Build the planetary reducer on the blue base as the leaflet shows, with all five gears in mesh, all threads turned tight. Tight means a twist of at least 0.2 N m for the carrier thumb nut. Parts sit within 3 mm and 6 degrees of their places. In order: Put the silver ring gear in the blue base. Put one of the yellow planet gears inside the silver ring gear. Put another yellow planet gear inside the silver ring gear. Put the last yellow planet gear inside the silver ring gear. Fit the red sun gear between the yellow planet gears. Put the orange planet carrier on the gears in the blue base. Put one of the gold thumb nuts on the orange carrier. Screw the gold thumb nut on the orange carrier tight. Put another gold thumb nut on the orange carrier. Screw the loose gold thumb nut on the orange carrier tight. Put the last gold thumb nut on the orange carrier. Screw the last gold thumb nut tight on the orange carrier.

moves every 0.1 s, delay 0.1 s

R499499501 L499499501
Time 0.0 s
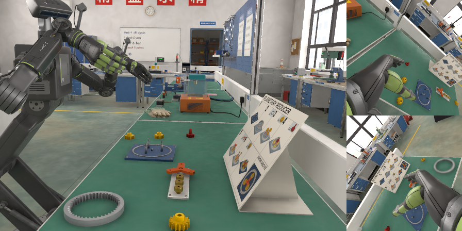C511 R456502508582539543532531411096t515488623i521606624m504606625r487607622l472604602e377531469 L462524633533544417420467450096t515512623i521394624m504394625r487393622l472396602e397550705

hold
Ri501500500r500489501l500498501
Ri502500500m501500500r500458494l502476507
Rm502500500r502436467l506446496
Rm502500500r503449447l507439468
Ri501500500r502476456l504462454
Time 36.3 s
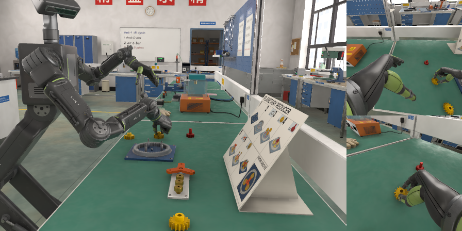C511 R487591598477585548590500544006t515532624i516562625m506544571r490540563l479539557e433567502 L467536650518584448405500467096t515512623i521394624m504394625r487393622l472396602e377533700

Rt502517495i502484495m500500497
Rm500500497r500500497l500500498
Rm500500497l500500498
R499498499m500500497r500501497l500500498
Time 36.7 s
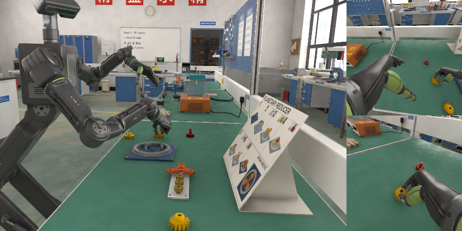C511 R487591598477585548590500544006t515532624i515563625m506544567r491540560l479540554e433567502 L467536650518584448405500467096t515512623i521394624m504394625r487393622l472396602e377533700

R499494499
R499489498m500500497r499501498l500501498
R498483492500502499500
R497479484500505500500
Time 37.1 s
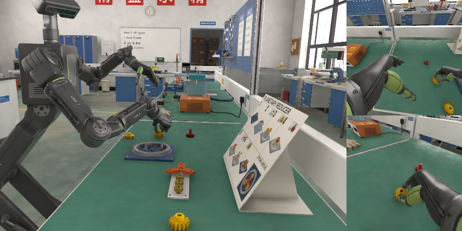C511 R487588597477585548590500544006t515532624i515563625m506544564r490541557l479541552e434567501 L467536650518584448405500467096t515512623i521394624m504394625r487393622l472396602e377533700

R494478472500510500500m500501499r500501499l500501499
R492480461500514500500
R491482453500516500500
R490483450500517500500e481498465
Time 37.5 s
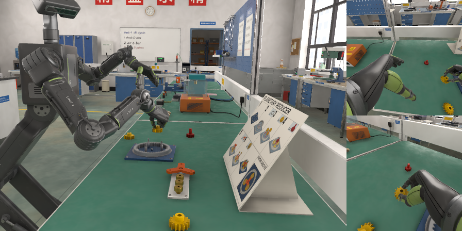C511 R485579584486585551596499528007t515532624i515563625m507545563r490542556l478542551e431567493 L467536650518584448405500467096t515512623i521394624m504394625r487393622l472396602e377533700

R490484450500518500500e480496466
R490485449500518500500
R490488449500518501500
R490491450500517501500
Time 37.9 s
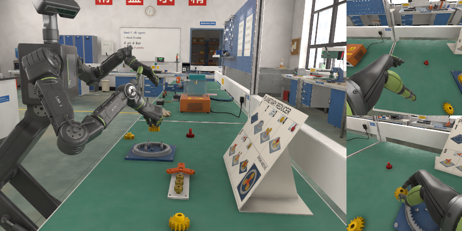C511 R482573559502585553600499498007t515532624i515563625m507545563r490542556l478542551e419565475 L467536650518584448405500467096t515512623i521394624m504394625r487393622l472396602e377533700

R491496451499517500500
R491500453499517500500
R492503459500515500500
R493505467500512500500
